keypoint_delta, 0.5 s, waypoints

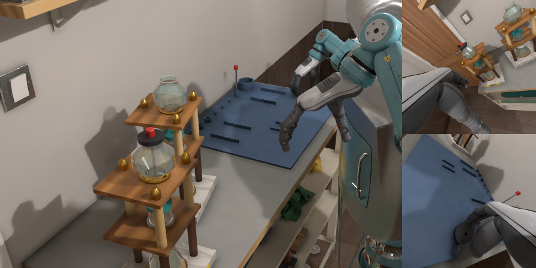R 369 853 1803, 0 100 0, -94 0 -34, 49, tips 15 12 125, 24 76 126, 6 76 125. L 191 477 793, 0 100 0, 100 0 8, 96, tips 15 12 123, 21 -106 124, 4 -106 125. Base. Camera 878, -3 50 87, 100 6 0

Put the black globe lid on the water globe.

R489447486484501494516501507t501516498i500492499m500492498 B500500500
